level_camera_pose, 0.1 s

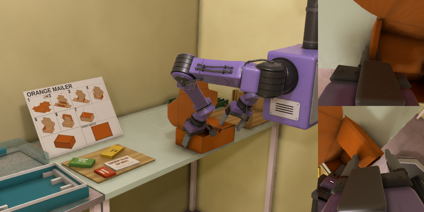R 334 653 1876, -37 85 38, 93 33 16, 80. L 132 710 1790, -30 90 32, 73 0 69, 13. Base. Camera 1554, 0 29 96, 100 -1 0
R583663719463585538593533516080 L533677697470590532573500569013 B500500500

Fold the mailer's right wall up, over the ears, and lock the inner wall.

R581664722464589529589523539072 L533679697469589533573500568009
